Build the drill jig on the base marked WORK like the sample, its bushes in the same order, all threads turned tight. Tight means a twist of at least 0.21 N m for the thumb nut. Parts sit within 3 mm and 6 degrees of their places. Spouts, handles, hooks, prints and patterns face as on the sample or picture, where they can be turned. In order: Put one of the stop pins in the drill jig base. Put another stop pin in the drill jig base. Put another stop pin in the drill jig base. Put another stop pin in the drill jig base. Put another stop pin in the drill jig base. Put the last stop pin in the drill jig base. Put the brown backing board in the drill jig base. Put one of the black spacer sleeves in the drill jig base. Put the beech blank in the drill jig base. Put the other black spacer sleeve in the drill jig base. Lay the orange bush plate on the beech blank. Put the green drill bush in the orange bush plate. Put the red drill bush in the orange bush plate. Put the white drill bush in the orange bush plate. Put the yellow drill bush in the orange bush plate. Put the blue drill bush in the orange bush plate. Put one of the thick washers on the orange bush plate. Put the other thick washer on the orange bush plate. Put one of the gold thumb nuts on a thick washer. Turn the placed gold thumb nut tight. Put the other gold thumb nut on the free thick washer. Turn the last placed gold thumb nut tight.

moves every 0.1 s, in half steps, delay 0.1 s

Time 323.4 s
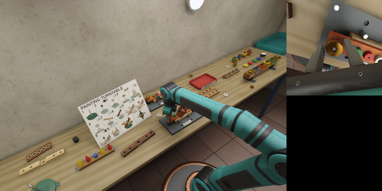C539 R520692418500600500544500590053

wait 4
R499486498
R502472499
R507446510
R515428526500498500500
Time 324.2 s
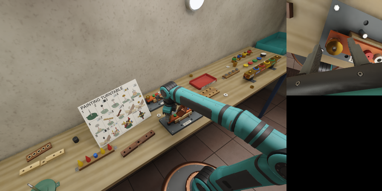C539 R520690418500600500544500590053

R530428557500494500500
R546444587500490500500
R559468611499482498500
R563486621501476497500
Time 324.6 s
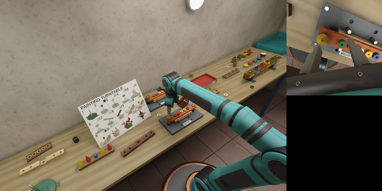C539 R526678429499600500540501592053

R564498623501468497500
R567504622502466499500
R568506621502464499500
R567508623502464500500
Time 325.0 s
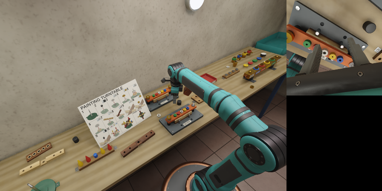C539 R538678451499600499522501598053

R565508622502464498500
R566508622502464498500
R567506621502464498500
R568506622502464500500
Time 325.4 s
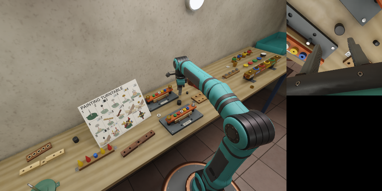C539 R549679472500600499500501600053

R567508622502464500500
R567508622502464500500
R566508622502464498500
R566506623502464498500
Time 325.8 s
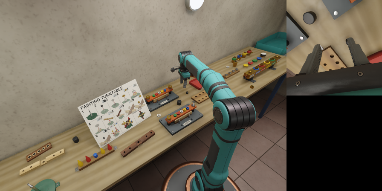C539 R561680494499600500478500598053

R566508622500464498500
R567506621501464498500
R566506621501464498500
R567506621502464501500
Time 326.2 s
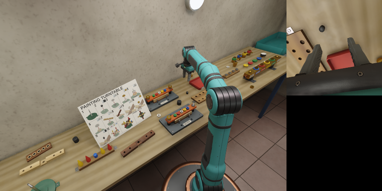C539 R572682516500600499457501590053

R565506620502466501500
R567508620502466501500
R566510619501468498500
R566518617501472498500
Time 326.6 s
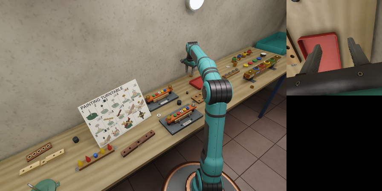C539 R584683538500600500439500579053

R562532612501480498500
R556546600501486501500
R542558572
R526562542
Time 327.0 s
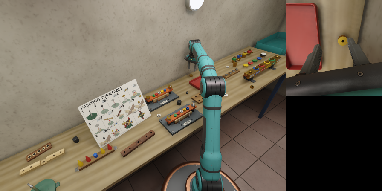C539 R595691559500600499429500571053

R510552516
R503536503
R501518499
hold
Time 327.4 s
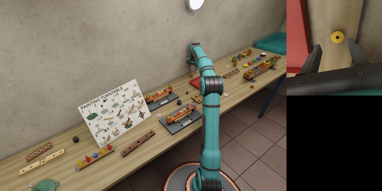C539 R597699561500600500429500571053

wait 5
R503496497
hold
hold
R500508497500500500505
R500522497
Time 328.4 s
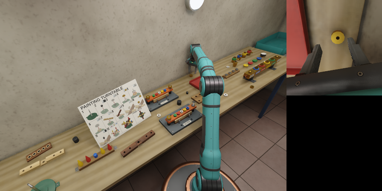C539 R597700561500600500429500571053

R501542499
R501552499
R501548499
R500534497
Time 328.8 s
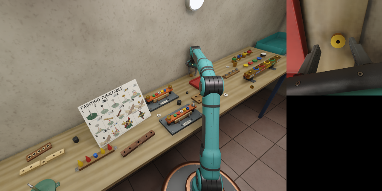C539 R597707561500600500429500571058

R500516497
hold
hold
hold
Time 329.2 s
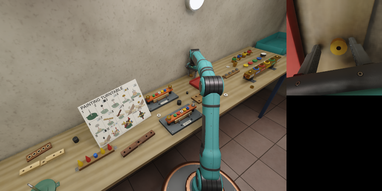C539 R597711561500600500429500571058

R501496499501500499460
R501496499501500499460
R501496499500500500460
R503496497500500500469
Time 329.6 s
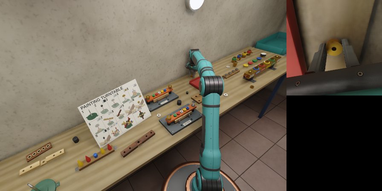C539 R597711561500600500429500571031

hold
hold
R500496497
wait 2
R500486497
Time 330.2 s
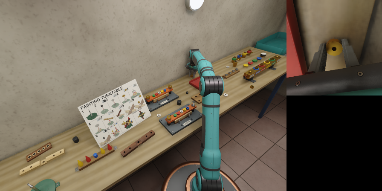C539 R597711561500600500429500571031

R500474497
R501448499
R500426494
R497406477
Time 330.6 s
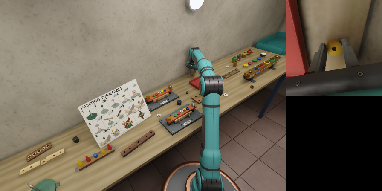C539 R597704561500600500429500571031

R490400453500496500500
R482414422500486500500
R476438400500476500500
R473460390500466500500
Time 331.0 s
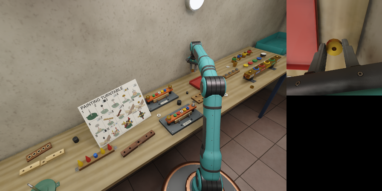C539 R594689550500600500425500566031

R473472393500460500500
R474478399498456501500
R474482399498456501500
R477480398498456501500
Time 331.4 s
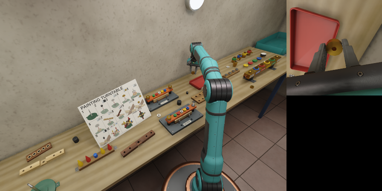C539 R589685530500600500409500541031

R476480398500456500500
R478480399500456500500
R477482400500456500500
R476482399500456500500
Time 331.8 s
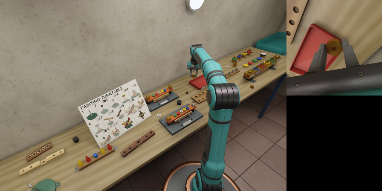C539 R585683514500600500402500519031

R475482399500456500500
R474482398500456500500
R477482399498456502500
R476482400498458502500
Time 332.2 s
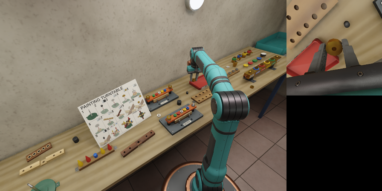C539 R580680497501600500400501491031

R477482400498458502500
R475482401500456500500
R475482400500456500500
R475482401500456500500
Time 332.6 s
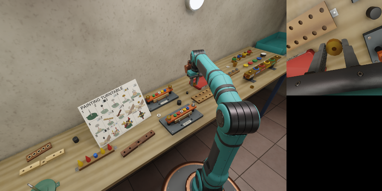C539 R575677477500600500408500462031

R476482399500456500500
R474484396500456500500
R474488393500458500500
R472498390499466502500
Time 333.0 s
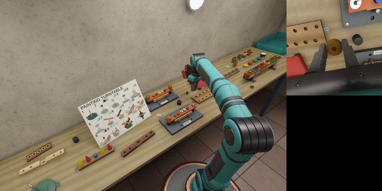C539 R571675461500600500419501441030

R474512392499474502500
R480530414499484502500
R486542443
R495542473
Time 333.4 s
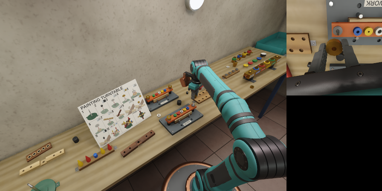C539 R568679446500600500427500432030

R497532492
R500516497
hold
hold
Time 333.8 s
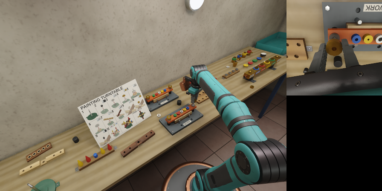C539 R568684445500600500427500432030

hold
R499502499
R497506500
R497512500
R497516500
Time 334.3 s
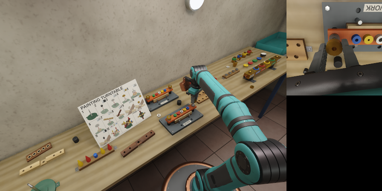C539 R567685445500600500427500432030

R499522499
R500524497
R500522497
R500516497
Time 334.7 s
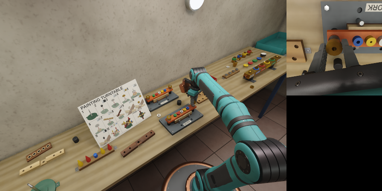C539 R567689445500600500427500432030

R499508499
hold
hold
R500498497500516500500
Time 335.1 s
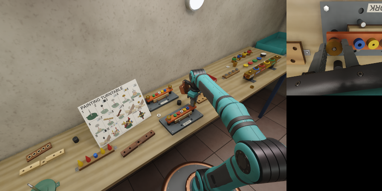C539 R567691445500600500427500432030

R500498497500536500500
R500498497500568500500
R501498498500594500500
R501498498500616500500
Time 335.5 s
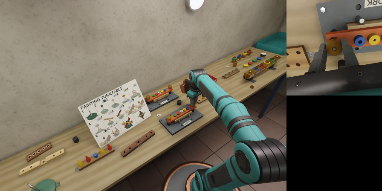C539 R567691445500600500412500453030

R501498498500628500500
R500498498500632500500
R500498498500634500500
R500498498500634500500
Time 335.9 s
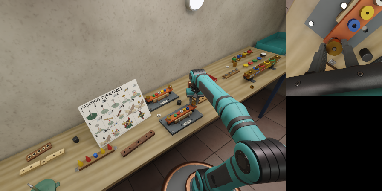C539 R567691445500600500404500528030

R499496498500636500500
R501496497500636500500
R500496497500634500500
R501496498500634500500
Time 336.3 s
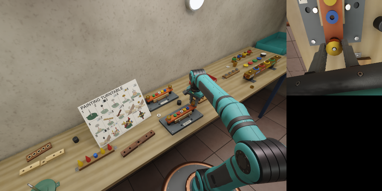C539 R567691445500600500456500590030

R501496498500634500500
R500496498500634500500
R500496498500634500500
R499496498500634500500
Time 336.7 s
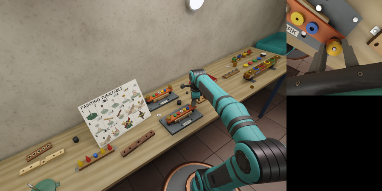C539 R567691445500600500535500594030

R501496497500632500500
R500496497500616500500
R501496498500592500500
R501496498500556500500
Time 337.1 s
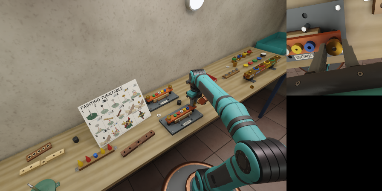C539 R567691445500600500590500543030

hold
hold
hold
R501498498500484500512
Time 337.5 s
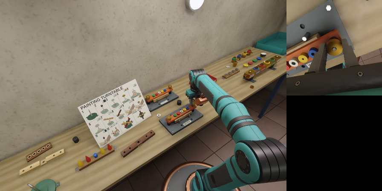C539 R567691445500600500596500526030

R501498498500464500500
R501498498500432500500
R501498498500404500500
R501498498500382500500
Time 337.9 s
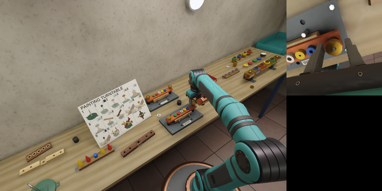C539 R567691445500600500586500550042

R500498497500370500500
R500498497500366500500
R499498498500364500500
R499498498502364499500
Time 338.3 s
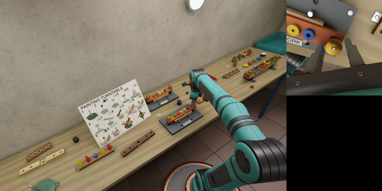C539 R567691445500600500525500597042

R500498498502364500500
R500498498502364500500
R501498498500364500500
R499498497500364500500
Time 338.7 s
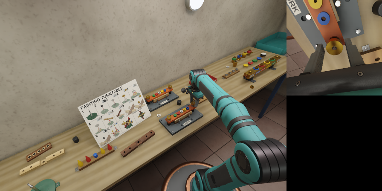C539 R567691445500600500445500584042

R500498497500364500500
R499498498500364500500
R499498498500364500500
R499498498500364500500
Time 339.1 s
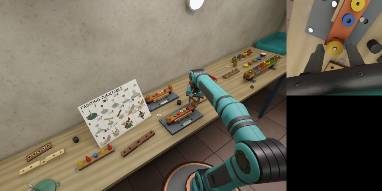C539 R567691445500600500401500516042

R500498498500364500500
R500498498500364500500
R501498498500364500500
R499498497500364500500
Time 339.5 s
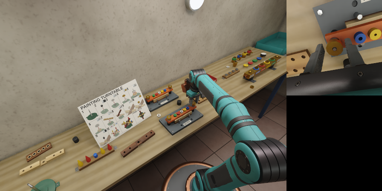C539 R567691445501600500422500437042

R500498497500364500500
R499498498500364500500
R500498500498364501500
R500498498498364500500
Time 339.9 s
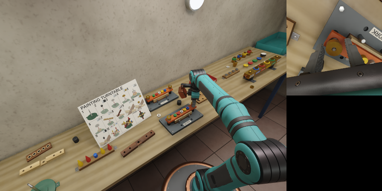C539 R567691445500600500494500400042

R500500498500364500500
R499498498500364500500
R499498497500368500500
R500498500500384500500
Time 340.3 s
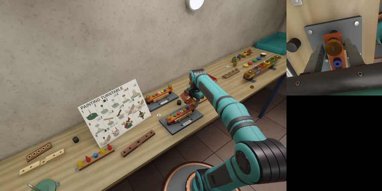C539 R567691445500600500570500429042

R500498500500408500500
R499498498500444500500
R499498498500474500500
hold
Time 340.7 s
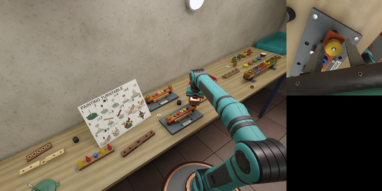C539 R567691445500600500596500473042

hold
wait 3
R499500498
hold
hold
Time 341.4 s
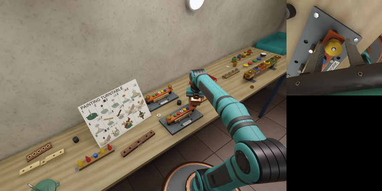C539 R567691445500600500597500474042

hold
R499498498500500500460
R499498498500500500460
R499498498500500500467
hold
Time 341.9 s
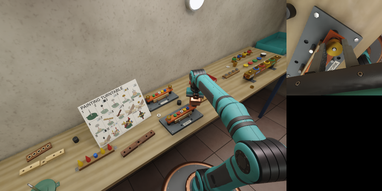C539 R567691445500600500597500474030

R499498498499502498500
R499498498499516498500
R499498498500536500500
R501498498500568500500
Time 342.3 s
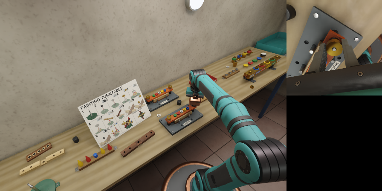C539 R567691445500600500594500466030

R501498497500594500500
R501498497500618500500
R500498497500630500500
R500498497500636500500
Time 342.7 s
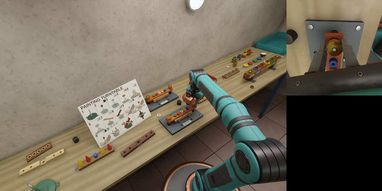C539 R567691445500600500554500416030

R501498498500636500500
R501498498500636500500
R500498498500636500500
R500498498500636500500
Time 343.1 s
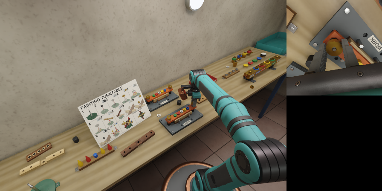C539 R567691445500600500474500403030

R499498498500636500500
R499496498500636500500
R502496499500636500500
R501496498500636500500
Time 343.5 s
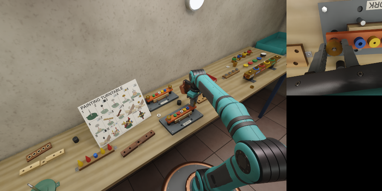C539 R567691445500600500411500454030

R501496498500636500500
R501496498500636500500
R500496498500636500500
R500496498500636500500
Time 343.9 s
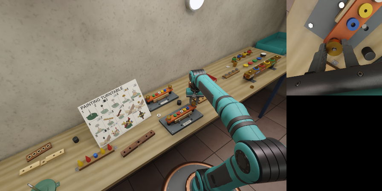C539 R567691445500600500406500535030

R502496499500636500500
R502496499500636500500
R501496499500636500500
R501496498501636498500
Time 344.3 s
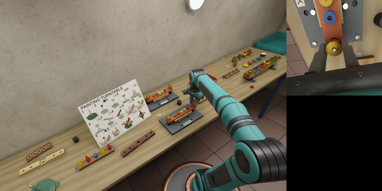C539 R567691445500600500463500593030

R501496498501636498500
R500496498500636500500
R502496498500638500500
R501496498500638500500
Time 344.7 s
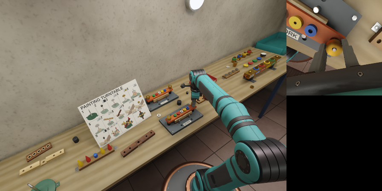C539 R567691445500600500554500584030

R501496497500634500500
R502496499500616500500
R501496498500592500500
R501496498500556500500
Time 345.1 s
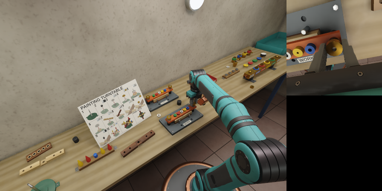C539 R567691445500600500593500537030

hold
hold
hold
R501498498500484500512
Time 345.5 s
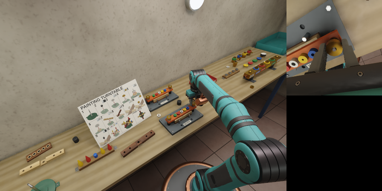C539 R567691445500600500597500526030

R501498498500464500500
R501500498500430500500
R501500498500404500500
R499500497501382498500
